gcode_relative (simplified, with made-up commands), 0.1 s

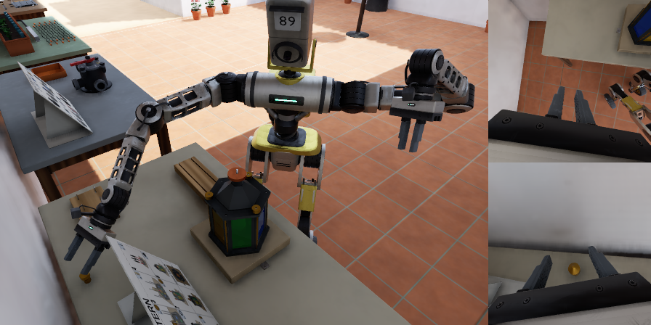R 673 -513 91, 75 -31 -58, -38 -92 0, 70. L 347 340 388, 39 0 -92, -65 -71 -27, 20. Base. Camera 1100 78 873, -77 -18 -62, -21 98 -1

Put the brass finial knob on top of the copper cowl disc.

T1 G91 G1 X0.8 Y-0.3 Z-10.0 A-0.1 B0.0 C0.1 S49.9
